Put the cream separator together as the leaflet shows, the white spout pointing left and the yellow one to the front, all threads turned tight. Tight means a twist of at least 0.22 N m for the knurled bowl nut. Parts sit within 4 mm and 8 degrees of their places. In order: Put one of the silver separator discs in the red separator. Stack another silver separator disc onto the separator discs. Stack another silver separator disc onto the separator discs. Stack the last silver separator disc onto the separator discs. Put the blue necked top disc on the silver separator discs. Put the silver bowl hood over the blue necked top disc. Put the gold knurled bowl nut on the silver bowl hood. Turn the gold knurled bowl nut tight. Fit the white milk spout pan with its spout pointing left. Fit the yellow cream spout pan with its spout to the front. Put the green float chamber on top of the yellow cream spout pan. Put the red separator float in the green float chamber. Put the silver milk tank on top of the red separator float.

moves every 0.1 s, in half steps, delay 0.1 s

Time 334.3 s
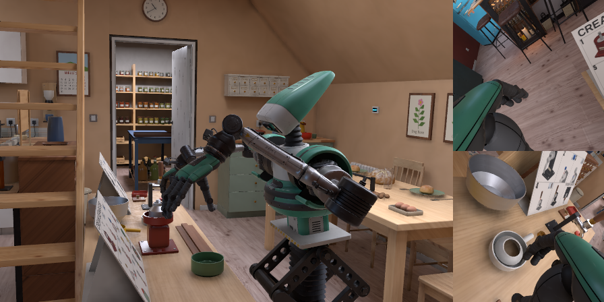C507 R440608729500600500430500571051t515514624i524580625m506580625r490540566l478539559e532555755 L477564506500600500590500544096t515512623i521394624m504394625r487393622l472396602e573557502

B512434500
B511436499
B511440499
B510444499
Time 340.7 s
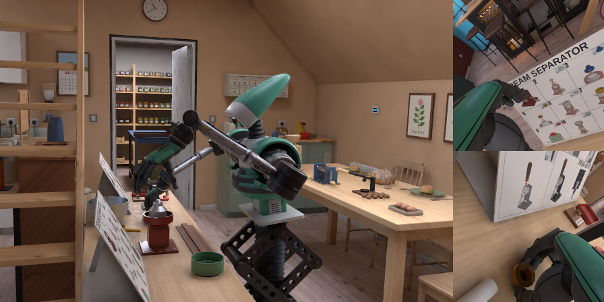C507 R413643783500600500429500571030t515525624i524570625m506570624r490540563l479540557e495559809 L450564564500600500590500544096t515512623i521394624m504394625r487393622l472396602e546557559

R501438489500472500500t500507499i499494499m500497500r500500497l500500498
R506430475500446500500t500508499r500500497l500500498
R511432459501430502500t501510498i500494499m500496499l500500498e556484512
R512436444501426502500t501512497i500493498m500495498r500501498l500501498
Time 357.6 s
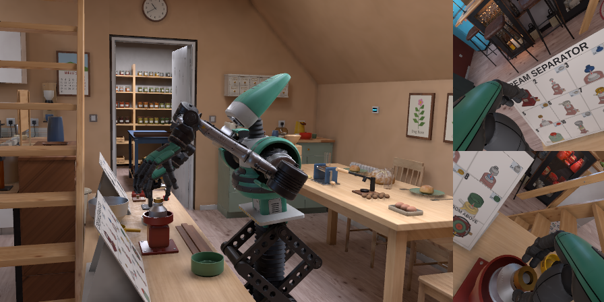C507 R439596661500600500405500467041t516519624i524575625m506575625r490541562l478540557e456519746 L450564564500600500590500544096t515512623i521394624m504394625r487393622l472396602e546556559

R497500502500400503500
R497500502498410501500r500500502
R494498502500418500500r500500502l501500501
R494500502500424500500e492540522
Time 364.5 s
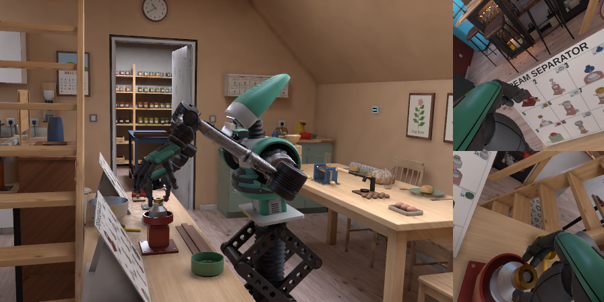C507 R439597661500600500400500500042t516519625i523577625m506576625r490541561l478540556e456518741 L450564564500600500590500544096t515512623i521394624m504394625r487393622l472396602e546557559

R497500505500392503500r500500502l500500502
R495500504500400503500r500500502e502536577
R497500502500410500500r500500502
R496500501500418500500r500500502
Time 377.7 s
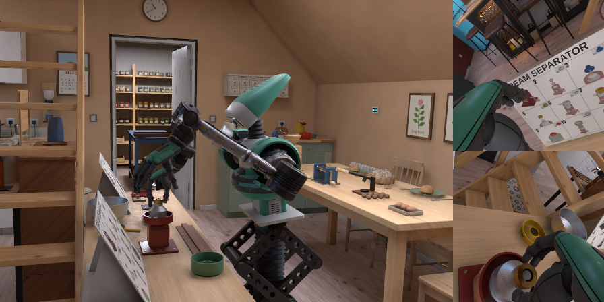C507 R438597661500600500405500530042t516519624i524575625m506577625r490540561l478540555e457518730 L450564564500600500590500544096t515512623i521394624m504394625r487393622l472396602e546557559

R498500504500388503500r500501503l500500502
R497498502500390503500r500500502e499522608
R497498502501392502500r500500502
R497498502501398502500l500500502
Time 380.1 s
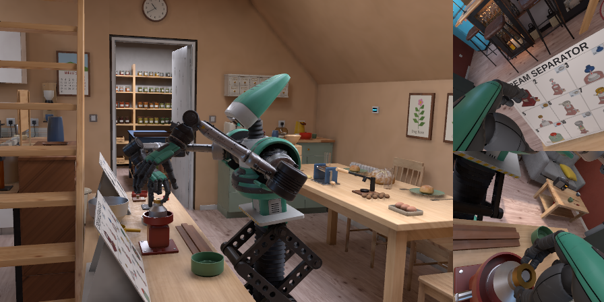C507 R439597661501600500591499459031t515524625i524569626m506570626r490540566l479539560e445556743 L450564564500600500590500544096t515512623i521394624m504394625r487393622l472396602e546557559

R497500502500578500500t502516495i499495498m499494497r500500497l500500498e510492574
R497498502500598500500t503524492i498489497m499489496l501500497
R498496501499606498500m500489496r500500497
R497496500497604500500t502523493i498484496m500486495r500500497l501501497e525460570
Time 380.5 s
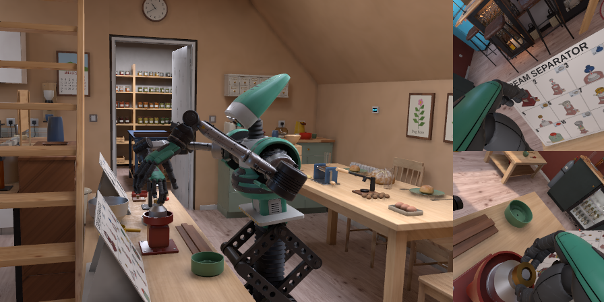C507 R439598661500600501551501414029t515527624i524571626m506571625r490540563l479539557e447554757 L450564564500600500590500544096t515512623i521394624m504394625r487393622l472396602e546557559

R499494498497598500500t502522493e524440550
R499494498497592500500r500500497l500500498
R499494498499588498500t502523492i497486496m500488496r500500497l500500498
R499494498499588498500e509446493
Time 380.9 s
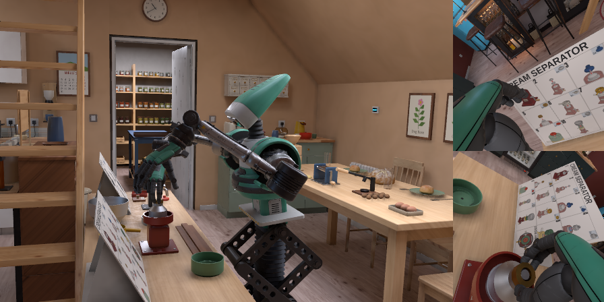C507 R439598661500600500482500402028t516526624i525570625m506569625r491540560l479539554e452545769 L450564564500600500590500544096t515512623i521394624m504394625r487393622l472396602e546557559

R499494498500588500500t502524492r499501498l500501498
R500494497500592500500e497454454
R500496497499602498500
R500496497499610498500r500501498l500501499e490460413
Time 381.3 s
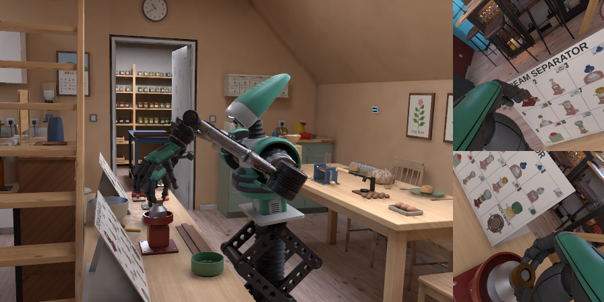C507 R439598662501600500425501434028t515526624i524569625m506569625r490541558l479540552e453535764 L450564564500600500590500544096t515512623i521394624m504394625r487393622l472396602e546556559

R500496497500612497500
R502496496500614497500e496478388
R502498496500614497500t503525492r500502499l500501499
R502498499503614498500
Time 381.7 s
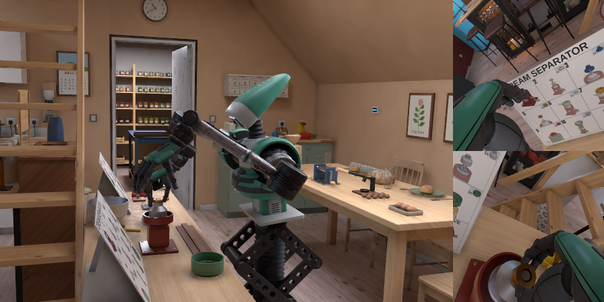C507 R439598662500600499401500511028t514525624i524569625m506569625r490542556l478541551e451529744 L450564564500600500590500544096t515512623i521394624m504394625r487393622l472396602e546557559

R502498499502614496500e507510403
R504500499502614496500e520490413
R506500501502612496500t509525492e531476417
R506500501500608497500t511525493m499487496e529482434
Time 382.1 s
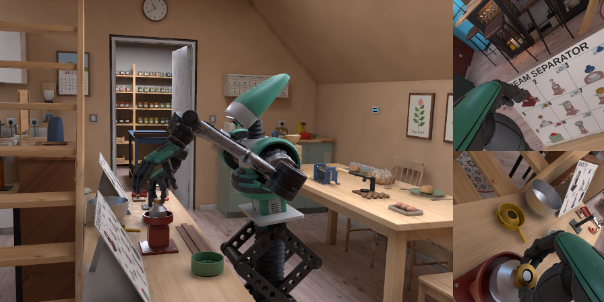C507 R438597661500600500442500581028t508526623i525568625m507570625r490543555l478542551e453529724 L450564564500600500590500544096t515512623i521394624m504394625r487393622l472396602e546557559

R506500501500594497500t514524493e517500454
R499498498500470500500e492504516
Rt516523493i497485496m499491497
R494498499
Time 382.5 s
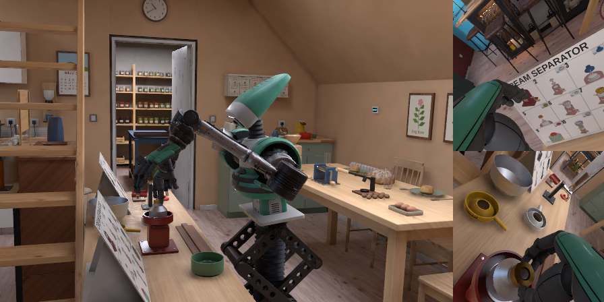C507 R439597662500600501458499591026t514527624i523571625m505566624r490543555l478542551e456527717 L450564564500600500590500544096t515512623i521394624m504394625r487393622l472396602e546556560

Rt507524492i498483496m500494498
hold
R492498496500502500500t507526491i498482495m501493497
R492500496500514500500i499481495e509492488
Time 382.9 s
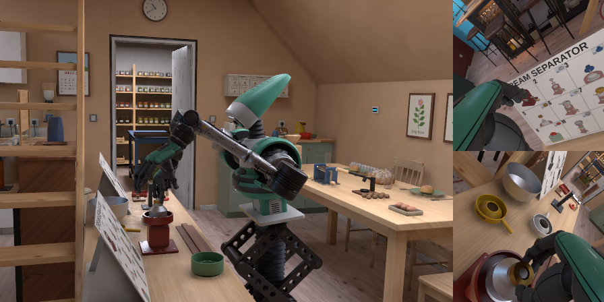C507 R439597662500600501456499590026t515527624i523571626m505565624r490543555l478542551e455527719 L450564564500600500590500544096t515512623i521394624m504394625r487393622l472396602e546557559

R492500496497524500500e513484484
R492500496497528500500t508527491
R493500498499530498500
R493500498500530500500t511526491
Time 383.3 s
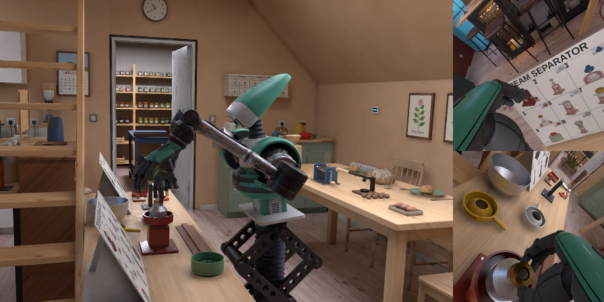C507 R439597662499600501473499596026t511527624i524571626m506566624r490543555l478542551e457525716 L450564564500600500590500544096t515512623i521394624m504394625r487393622l472396602e546556559

R493500498500530500500
R493500498499530498500t515526490m500491496e503504490
R493500498499528498500e510492487
R494500499499520498500t517526490m499490496e514484486
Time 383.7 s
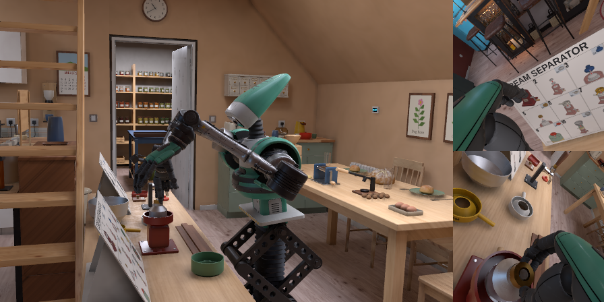C507 R439597662500600501494499600025t509528623i525570626m506567624r490543555l478542551e457527714 L450564564500600500590500544096t515512623i521394624m504394625r487393622l472396602e546556559

R494500499499512498500e514482489
R493500498498510501500t518526491e516482488
R492500499498512501500t518525491i496481494m500492498e516484488
R492500499497512500500e513488490
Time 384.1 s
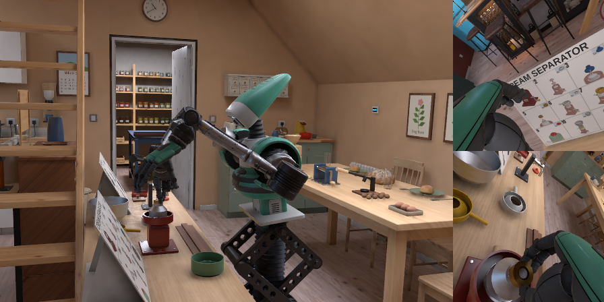C507 R439597662499600501503499600024t509529623i525570626m505565624r490543555l478542551e460523711 L450564564500600500590500544096t515512623i521394624m504394625r487393622l472396602e546556559

R490500500499510498500t519526490m500494498e513488490
R492500499499510498500e511490491
R492500499498512501500e511492491
R497500500500496500500e495504504
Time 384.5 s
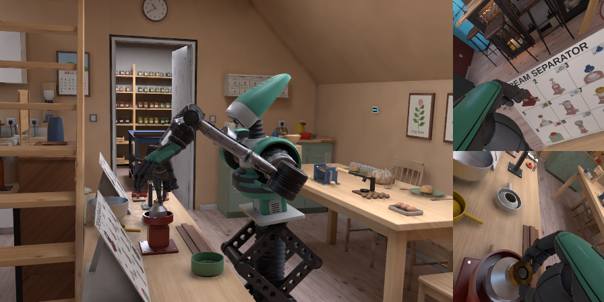C507 R440597662500600501511499599023t510529623i524570626m505564624r490543555l478542551e463520708 L450564564500600500590500544096t515512623i521394624m504394625r487393622l472396602e546556559

Re491508507
hold
Ri497479493m500498499
hold
Rt510514496i498488497m500499499
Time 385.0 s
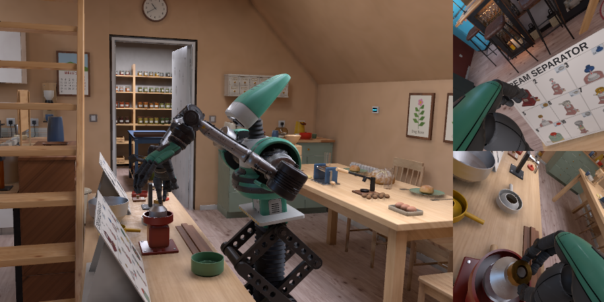C507 R440597661500600502507498600022t512529623i524571626m505562623r490543555l478542551e463521708 L450564564500600500590500544096t515512623i521394624m504394625r487393622l472396602e546557559

Rt501501500i500499500m500499500
R494498502t500499500i500501500m500501500
R494496502t501498500i500501500m500501500
R496486501t502498500i500502500m500502500
R496466501i500503500m500502500e497494512
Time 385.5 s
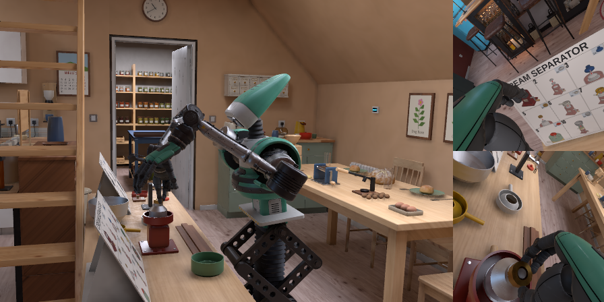C507 R439597662500600502508498600028t510526624i524573626m505565624r490543555l478542551e463520708 L450564564500600500590500544096t515512623i521394624m504394625r487393622l472396602e546557559

R498456504499488498500t503492500i500507500m501508500r500499502l500499501e490496523
R496466508500464500500t502487501i499511500m501516501r500498506l501498505e482502535
R493482513500444500500t502484500i499513499m501517501r500498504l500498504e484496541
R489490519498432501500i500507500r500497504l501498505
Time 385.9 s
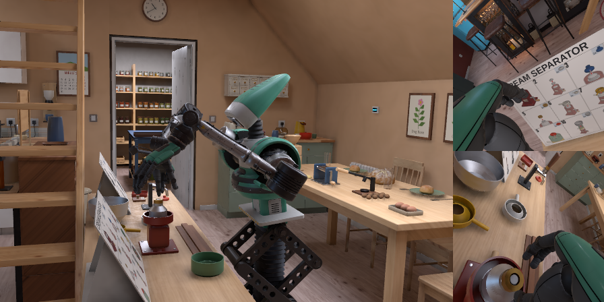C507 R438589663500600501491499600049t514516624i524582626m506577625r490542559l478540554e461520713 L450564564500600500590500544096t515512623i521394624m504394625r487393622l472396602e546557559

R486496524498428501500t501495500i500501500m500505501r500498504l501499504
R482498529500426503500l501500504
R480500533500426503500l500500502
R479502537500426503500r500500502l500500501
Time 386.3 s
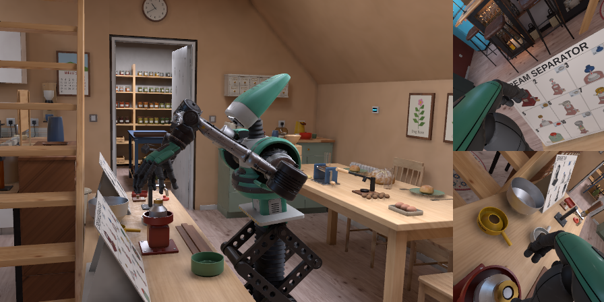C507 R435589668499600500441499580062t515508624i524586626m506585626r490539564l479539559e459516725 L450564564500600500590500544096t515512623i521394624m504394625r487393622l472396602e546556559

R478504540501428502500l500500501
R478506543501428502500r500501501
R478508546500428503500r500501501
R476510547500426503500
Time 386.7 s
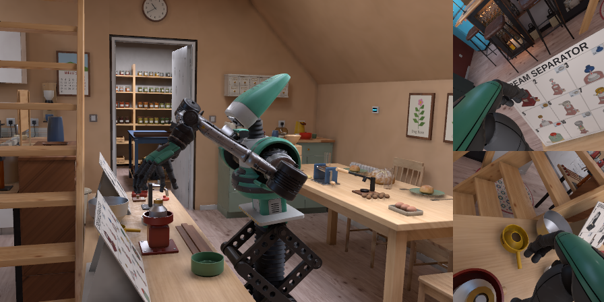C507 R431590677499600500407499538062t515508624i524586626m506585626r490540565l479539560e458515745 L450564564500600500590500544096t515512623i521394624m504394625r487393622l472396602e546556559

R476512550501426502500e517530619
R477514551501428502500e526538617
R477514551501428502500e533550616
R477516554501428502500e538562610
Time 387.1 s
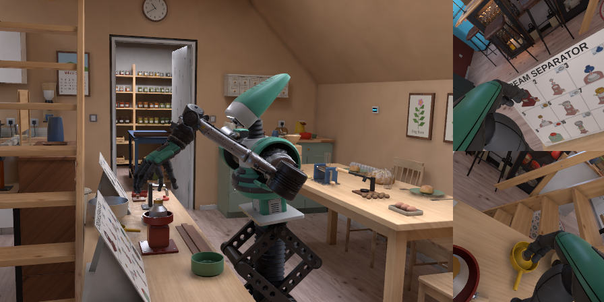C507 R426593687499600499401499483062t515508624i524586626m506585626r490540566l479539560e462521770 L450564564500600500590500544096t515512623i521394624m504394625r487393622l472396602e546556559

R478518556501428502500e540578599
R479520557501426502500
R479522560501426502500
R480522559501428502500
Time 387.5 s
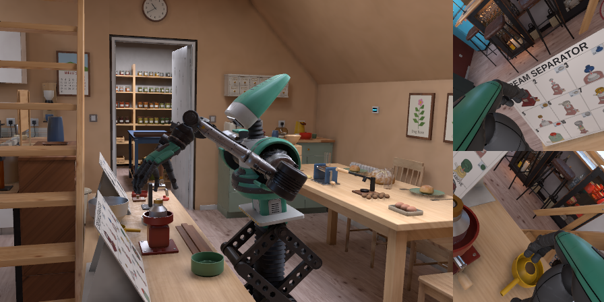C507 R422597698500600499425500434062t515508624i524586626m506585626r490540566l479539560e470536791 L450564564500600500590500544096t515512623i521394624m504394625r487393622l472396602e546557559

R483524559501430502500
R486526560501428502500
R487530561501426502500
R490532561501424502500
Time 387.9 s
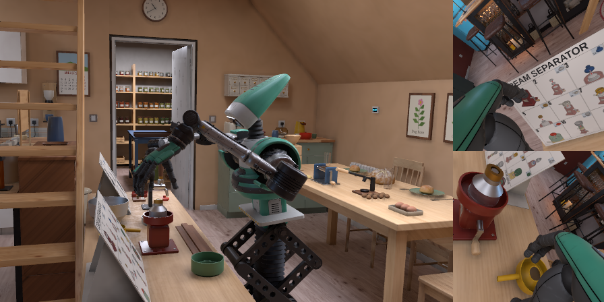C507 R419603710501600499468499405062t515508624i524586626m506585626r490540566l479539560e476546799 L450564564500600500590500544096t515512623i521394624m504394625r487393622l472396602e546557559

R493534562501424502500
R497536564501424502500
R501540566501426502500
R506544569501426502500
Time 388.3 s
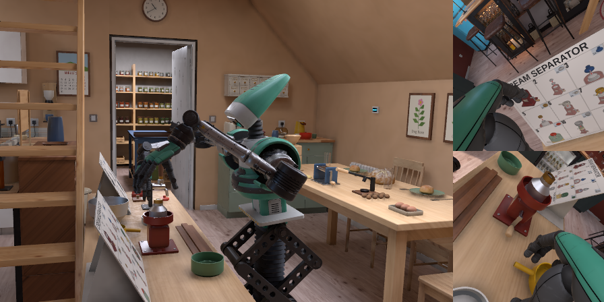C507 R417610724500600499523499403062t515508624i524586626m506585626r490540566l479539560e474550798 L450564564500600500590500544096t515512623i521394624m504394625r487393622l472396602e546557559

R510548571503426500500
R517552573503428500500e483508485
R523550568503436500500e490502490
R524542553504452502500
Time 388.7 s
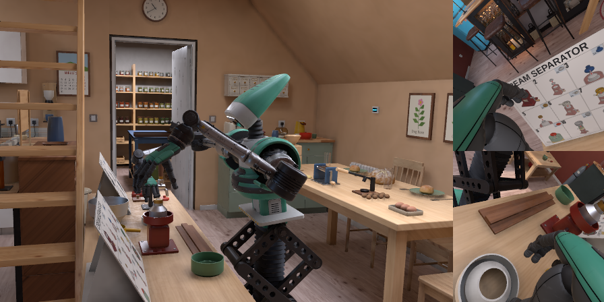C507 R420620740501600498569498427062t515508624i524586626m506585626r490540566l479539560e470553795 L450564564500600500590500544096t515512623i521394624m504394625r487393622l472396602e546557559

R517528535504470502500
R510512515503486500500
hold
R499500498
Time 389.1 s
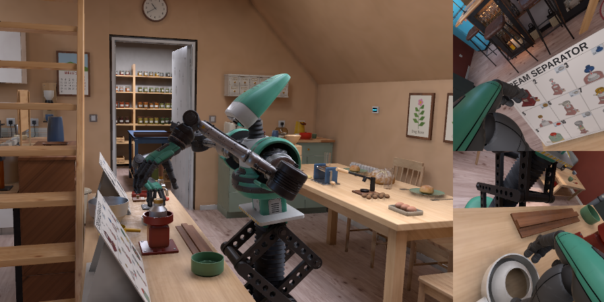C507 R423625746500600499581499442062t515508624i524586626m506585626r490540566l479539560e470553794 L450564564500600500590500544096t515512623i521394624m504394625r487393622l472396602e546556559

R500500500500500500500
R500500500
hold
Rt500499500i500501499
Rt500491500i500511498m500506499r500500503
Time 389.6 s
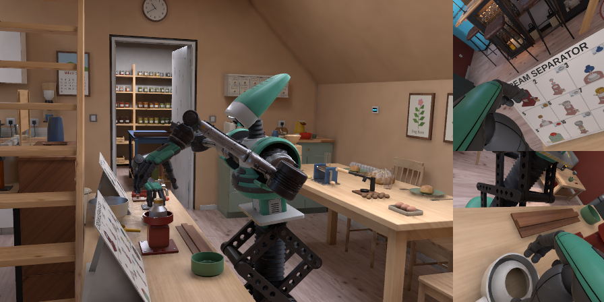C507 R423625746500600499581499442062t515508624i524586626m506585626r490540566l479539560e470553794 L450564564500600500590500544096t515512623i521394624m504394625r487393622l472396602e546556559

Rt497475496i499527492m500518496r499505523l501497509
Rt500464488i498533488m499530491r496535546l498514536
Rt501466483i497528487m498536485r493576538l493553543
Ri498519489m498524489r497582512l489581516
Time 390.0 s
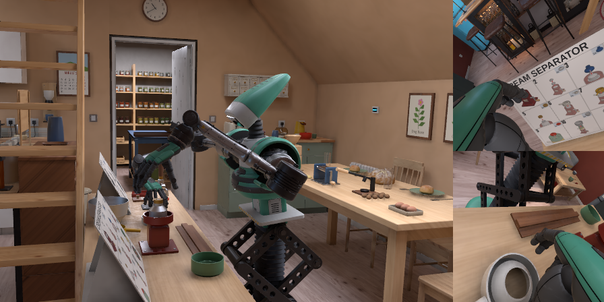C507 R423625746500600499581499442096t514478618i522616616m505610620r487558605l478543587e470553794 L450564564500600500590500544096t515512623i521394624m504394625r487393622l472396602e546556559

Rt501492493m499515491r501549495l492569487
Rt500498497r503517493l498531483
Rm500503498r502508495l501510490
R500506500t500504503i500494505m500494505r501499503l503497503
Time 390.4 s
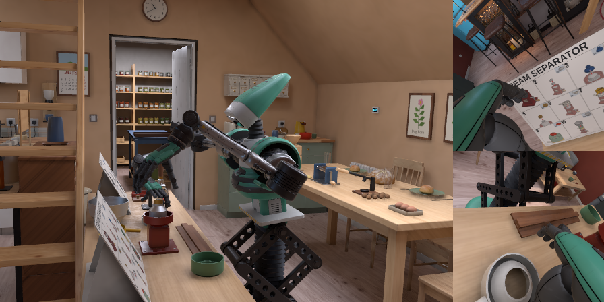C507 R423625746500600499581499442096t515464607i521630608m504630608r487625608l469621588e470553794 L450564564500600500590500544096t515512623i521394624m504394625r487393622l472396602e546556559

R499520496t500510508i500488509m500488509r500491508l502496505
R499536493t500512509i500488509m500488509r500489509
R498546494t500509507i500494504m500495504r500494504l501496504
R498548494i501500500m500501500r500498501l500497503
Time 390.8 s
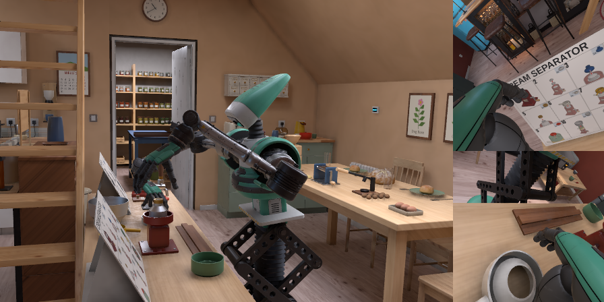C507 R423631745501600499581499442096t515474615i521618617m504619617r487618615l472616593e468555793 L450564564500600500590500544096t515512623i521394624m504394625r487393622l472396602e546556559

R499540496t500500499i500497501m500499500
R500528500t500495497i500498502m500497502
R500512500t500500499m500497502
Rt500505502i500499500m500499500
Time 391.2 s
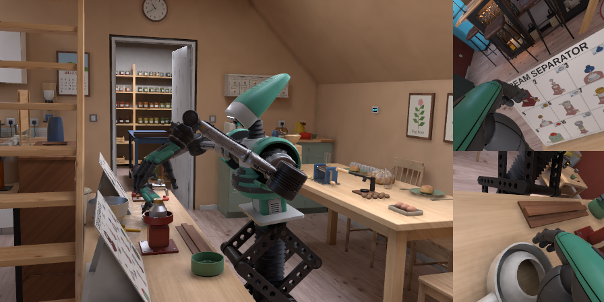C507 R423639744501600499581499442096t515474615i521616618m504617618r487617615l472614595e466557791 L450564564500600500590500544096t515512623i521394624m504394625r487393622l472396602e546556559

Rt500501500i501500500m500500501
Rt500501501i500499500m500501500
Rt500498500i500501500m500500501r500499501l500499501
Rt500505504i500495504m500494504r500494504l500494505
Rt500511506i500490506m500488506r500489506l500489508
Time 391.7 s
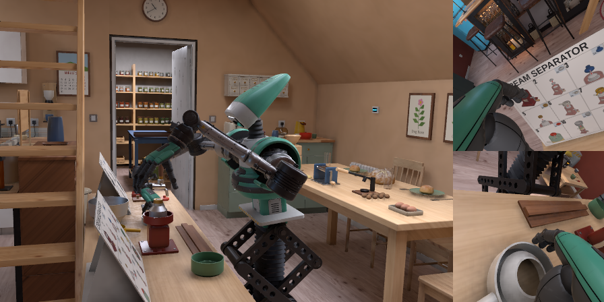C507 R422638744500600499581499442096t515477617i521615618m504617619r487617615l472614596e466558791 L450564564500600500590500544096t515512623i521394624m504394625r487393622l472396602e546556559

Rt500511506i500486507m500487505r500488505
Rt500510504i500496502m500489503r500489503l500494504
Rt500506501i500497501m500502499r500496501l500498501
R501502502t500513503i499494502m500502499
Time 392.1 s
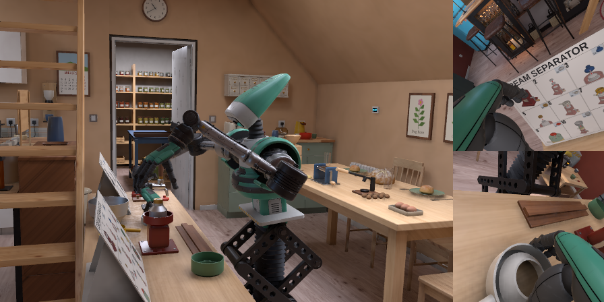C507 R422638744500600499581499442096t515482621i521609623m504606625r487604621l472603603e466557791 L450564564500600500590500544096t515512623i521394624m504394625r487393622l472396602e546556559

Rt500518504i499490503m500499500
Rm500497500r500498501l500502499
Ri500489504m500495501r500496501l500502499
R500490500
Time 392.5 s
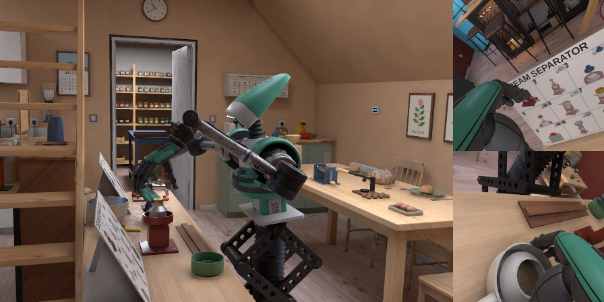C507 R423638744501600499581499442096t515486622i521609623m504608624r487604621l472600605e466558791 L450564564500600500590500544096t515512623i521394624m504394625r487393622l472396602e546556559

R500466497500504500500m500496501r501497501
R501436492500514500500e515480516
R504408479500532500500e534472530
R509392463500552500500e540474535
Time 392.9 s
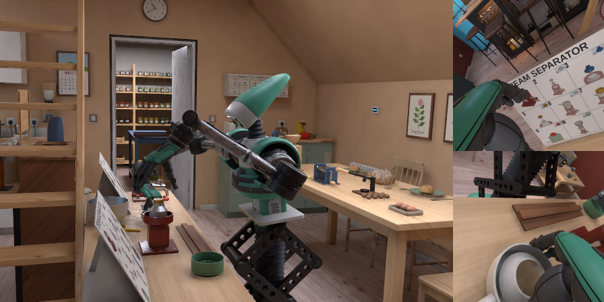C507 R423632743501600499579499438096t515485622i522609623m504608624r487603622l472602604e468555793 L450564564500600500590500544096t515512623i521394624m504394625r487393622l472396602e546557559

R509390447500566500500
R512398437499572498500
R513410429499574498500
R515422425499576498500
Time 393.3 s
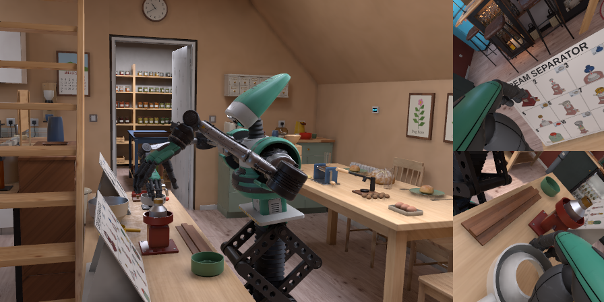C507 R424609733500600500544500410096t515486622i522609623m504608624r487603622l472602604e477551800 L450564564500600500590500544096t515512623i521394624m504394625r487393622l472396602e546556559

R515434422497576500500
R515442419497576500500
R514448418497574500500t498514503i498489504r501498500
R516452416497574500500e483470485
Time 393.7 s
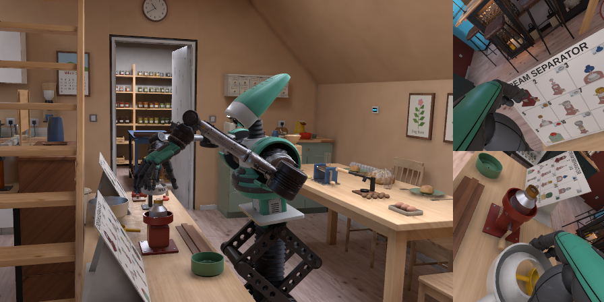C507 R427595716500600500489500401096t516486622i522610623m504608624r487604622l472602604e482550803 L450564564500600500590500544096t515512623i521394624m504394625r487393622l472396602e546556559

R517460415498576497500e468456472
R517466415498576497500e457442458
R517472415499576498500m501496501r501496501e446430438
R517474415499576498500e440420415
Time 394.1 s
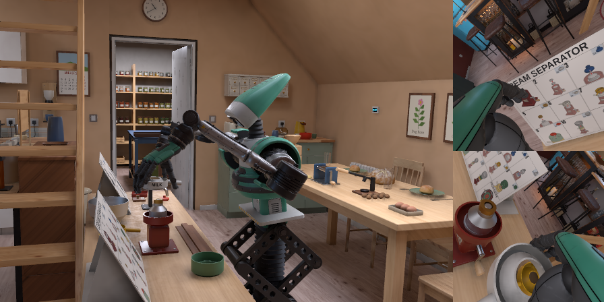C507 R431586699501600500438500422096t515486622i521610623m504608624r487604622l472602604e475541797 L450564564500600500590500544096t515512623i521394624m504394625r487393622l472396602e546556559

R517478415497576500500e441418393
R517484418497576500500e449420377
R518490422498574497500e461430363
R516494424498574497500e471444357
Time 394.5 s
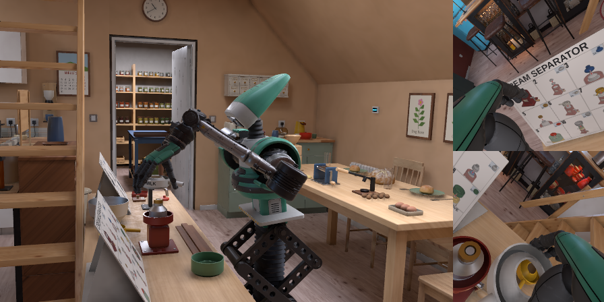C507 R434582681500600500406500467096t515486622i521610623m504608624r487604622l472602604e463524775 L450564564500600500590500544096t515512623i521394624m504394625r487393622l472396602e546557559

R515500429499576498500e481460357
R515506435499576498500e491476359
R514512443500574497500e498490372
R511518456500570497500e502504389
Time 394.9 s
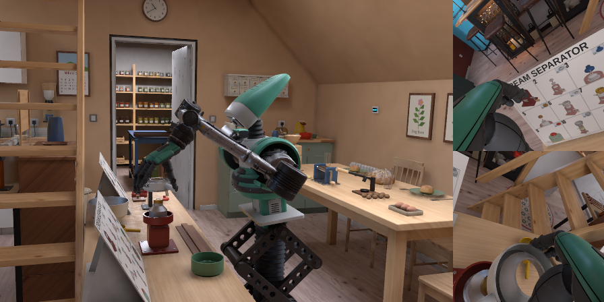C507 R436582667500600499403500523096t515486622i521610623m504608624r487604622l472602604e459515745 L450564564500600500590500544096t515512623i521394624m504394625r487393622l472396602e546557559

R508522471499560498500e502512419
R503520485499542498500
R502510496500520500500
hold
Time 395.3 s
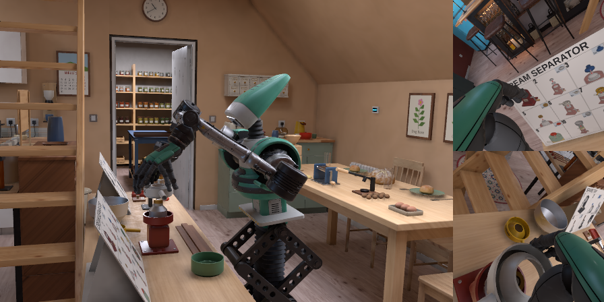C507 R437586659500600499422501562096t515486622i521610623m504608624r487604622l472602604e459517726 L450565564500600500590500544096t515512623i521394624m504394625r487393622l472396602e546557559

hold
R500498500
R497506502
R493526508497500500500
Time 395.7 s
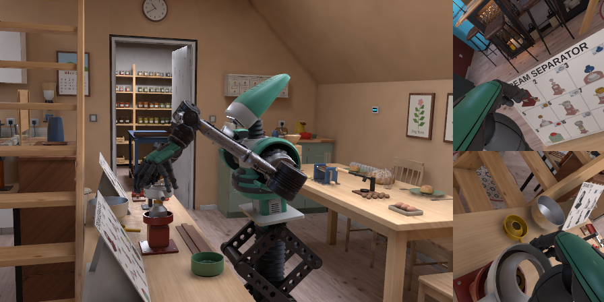C507 R438586660500600500423500564096t515486622i521610623m504608624r487604622l472602604e459517725 L450564564500600500590500544096t515512623i521394624m504394625r487393622l472396602e546557559

R494546512494500499500t498513502
R498560507
R500560503
R502552499e492520486
